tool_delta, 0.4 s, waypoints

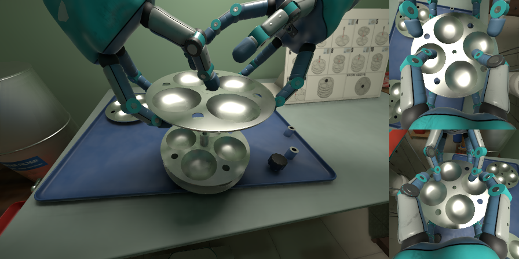R 60 62 189, -75 62 -22, 22 55 80, 114, tips 0 -64 123, 64 0 123, 0 64 123, -64 0 123. L -20 77 168, 57 80 17, 74 -42 -53, 86, tips 0 50 124, 49 0 123, 0 -49 123, -49 0 123. Base. Head -6 42. Camera 257, 0 67 74, 100 0 0

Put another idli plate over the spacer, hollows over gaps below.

R495504505500500500499t500500500i500500500m500498501r500500500 L496497507500500500499t500500500i500500500m500500500r501500500 B500500500
